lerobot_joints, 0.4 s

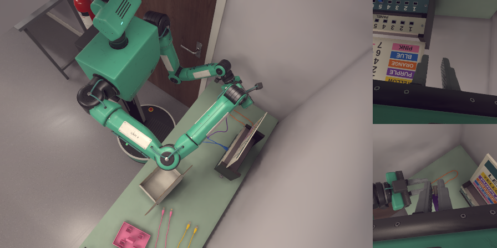R joints 82 8 -69 85 -106 68 15, 645 167 486, 27 60 -75, 86 -50 -8, 10. L joints 13 2 5 122 19 -85 -15, 616 243 310, 75 -23 -62, 30 95 0, 23. Torso joints 838. Base. Camera 593 -433 1396, -14 33 -93, 87 49 4
{"right_j1.pos": 81.6, "right_j2.pos": 8.5, "right_j3.pos": -68.8, "right_j4.pos": 85.4, "right_j5.pos": -106.2, "right_j6.pos": 67.9, "right_j7.pos": 15.3, "right_grip.pos": 9, "left_j1.pos": 13.2, "left_j2.pos": 2.5, "left_j3.pos": 5.2, "left_j4.pos": 121.7, "left_j5.pos": 18.6, "left_j6.pos": -85.4, "left_j7.pos": -15.4, "left_grip.pos": 21, "t1.pos": 838.4, "forward.pos": 0.0, "left.pos": 0.0, "turn_left.pos": 0.0}

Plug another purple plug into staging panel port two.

{"right_j1.pos": 87.3, "right_j2.pos": 7.3, "right_j3.pos": -59.1, "right_j4.pos": 77.6, "right_j5.pos": -87.5, "right_j6.pos": 74.8, "right_j7.pos": -7.5, "right_grip.pos": 0, "left_j1.pos": 18.9, "left_j2.pos": 3.0, "left_j3.pos": 3.1, "left_j4.pos": 126.0, "left_j5.pos": 19.1, "left_j6.pos": -95.5, "left_j7.pos": -12.5, "left_grip.pos": 21, "t1.pos": 838.4, "forward.pos": 0.1, "left.pos": 0.0, "turn_left.pos": 0.0}
